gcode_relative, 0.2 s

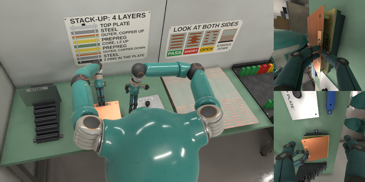R 342 50 185, -1 18 -98, -100 -8 -1, 126, tips 0 -75 146, 12 74 147, -12 74 147. L 420 211 86, -81 -9 -58, 58 4 -81, 0, tips 0 9 146, 12 -6 145, -12 -6 146. Base. Camera -394 135 1115, 65 -11 -75, -13 -99 3

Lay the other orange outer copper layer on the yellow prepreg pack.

T2 G91 G1 X-0.1 Y-0.2 Z-5.8
T2 M100 (index) 0.0 -0.9 0.1
T2 M100 (middle) 0.0 -1.2 0.5
